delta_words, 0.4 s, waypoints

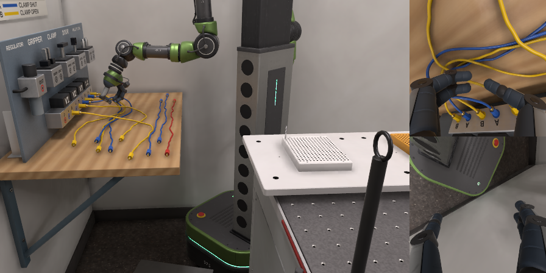R 325 723 1723, -37 92 15, -89 -40 22, 126, tips 0 -75 146, 12 74 147, -12 74 147. L -410 426 1481, -16 97 20, -56 7 -82, 19, tips 0 19 129, 12 -18 131, -12 -18 131. Base. Camera 1346, 0 37 93, 100 1 0

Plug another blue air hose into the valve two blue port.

Rt500500500i500500500m500500500 L right 106 down 15 away 135 cw 27 tipleft 2 close 1t500500500i500500500m500500500 B500500500
